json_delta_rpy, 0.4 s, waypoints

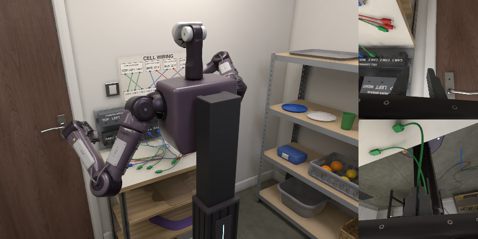R 349 -102 201, -56 18 -81, -31 -95 0, 3. L 488 368 208, 74 -18 -64, 23 97 -1, 31. Base. Camera -786 538 792, 82 -45 -36, -49 -87 -2

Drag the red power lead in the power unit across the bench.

{"right": {"position": {"x": 2.6, "y": -123.6, "z": -102.4}, "rotation": {"roll": -4.0, "pitch": -13.3, "yaw": 0.5}, "grip": 0.00}, "left": {"position": {"x": 0.0, "y": -0.4, "z": 0.2}}, "base": {"forward": -0.1, "left": 0.0, "turn_left": 0.0}}
